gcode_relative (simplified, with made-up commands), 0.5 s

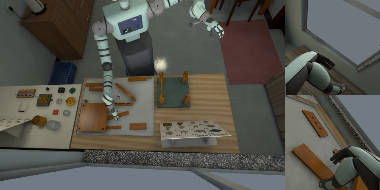R 615 -359 819, 0 0 -100, 100 -8 0, 54, tips 12 6 105, 17 72 106, 3 73 106. L 521 437 1275, 61 28 -74, -74 -13 -66, 51, tips 12 -7 104, 18 -71 105, 3 -71 105. Base. Camera 1023 -120 2007, -39 2 -92, 32 94 -12

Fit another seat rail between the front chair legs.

T1 G91 G1 X0.5 Y0.1 Z-21.3 A0.0 B0.0 C0.0 S53.9
